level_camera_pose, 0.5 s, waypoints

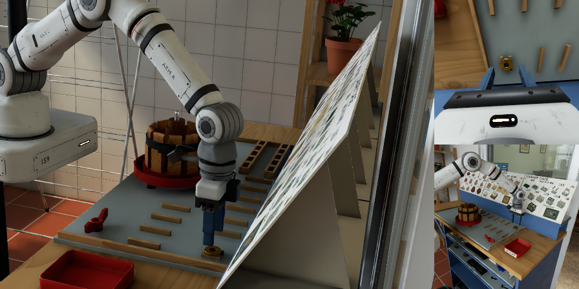R 24 540 1022, 0 100 0, 29 0 96, 54. Base. Camera 604, 2 33 94, 100 -6 0
R506635505500600500529500596054 B500500500

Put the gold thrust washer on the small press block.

R506643505500600500529500596054
